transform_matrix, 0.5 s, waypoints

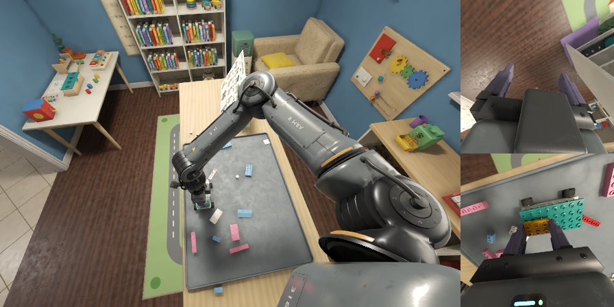R 439 -179 94, 0 0 -100, 66 -75 0, 47. L 207 611 97, 0 0 -100, 0 -100 0, 94. Base. Head -55 58. Camera 200 -57 832, 31 -44 -84, -82 -58 0
right matrix: 0.749 0.663 0.000 0.439 0.663 -0.749 0.004 -0.179 0.002 -0.003 -1.000 0.094; gripper: 0.047
left matrix: 1.000 0.000 0.000 0.207 0.000 -1.000 0.000 0.611 0.000 0.000 -1.000 0.097; gripper: 0.094
base: 0.000 0.000 0.000
head: -0.958 1.007

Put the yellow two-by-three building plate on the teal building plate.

right matrix: 0.738 0.675 0.003 0.445 0.675 -0.738 -0.004 -0.185 -0.001 0.005 -1.000 0.089; gripper: 0.037
left matrix: 1.000 0.000 0.000 0.207 0.000 -1.000 0.000 0.611 0.000 0.000 -1.000 0.098
